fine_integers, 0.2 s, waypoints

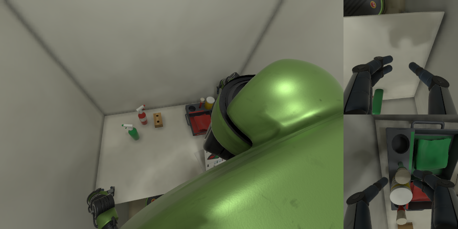R 382 -796 981, -4 1 -100, -93 38 4, 54, tips 0 -36 145, 12 35 147, -12 35 147. L 348 252 892, 30 -10 -95, 58 81 10, 34, tips 0 26 146, 12 -25 146, -12 -25 147. Base. Head -38 57. Camera 86 -47 1781, 42 -33 -84, -62 -78 0
38185,-79568,98147,17355,-25809,-457,5374,0,-3629,14519,1151,3452,14669,-1152,3458,14693,34830,25224,89224,8854,26707,-52,3430,0,2623,14552,1151,-2508,14631,-1152,-2526,14654,0,0,0,-6692,10009

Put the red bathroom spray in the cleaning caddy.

40267,-75089,100771,18210,-25195,-459,5616,0,-3749,14519,1151,3578,14670,-1151,3585,14694,34814,25257,89223,8846,26691,-74,3430,0,2671,14540,1152,-2542,14673,-1151,-2520,14647,5,-1,-1,-6691,10007
